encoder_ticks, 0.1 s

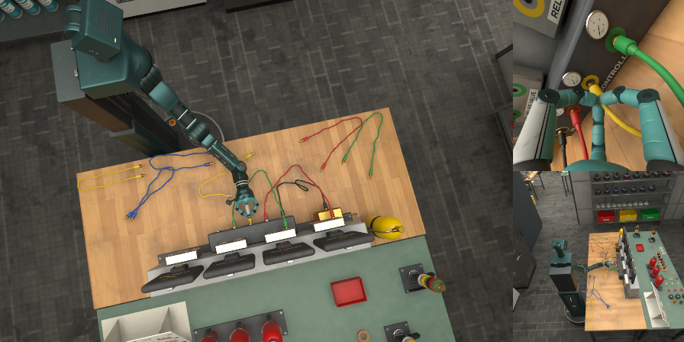R joints 53 28 44 53 46 129, 340 -581 51, 1 -88 -47, 0 47 -88, 5, tips 0 -10 136, 11 6 137, -9 5 137. Torso joints 639. Base. Camera 376 -567 1482, 3 14 -99, 98 -22 0
2653,2369,2550,2652,2577,3514,5,0,-10,136,11,6,137,-9,5,137,639,0,0,2048

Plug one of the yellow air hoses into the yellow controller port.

2665,2408,2472,2618,2592,3561,0,0,-7,134,5,2,133,-2,1,133,639,0,0,2048
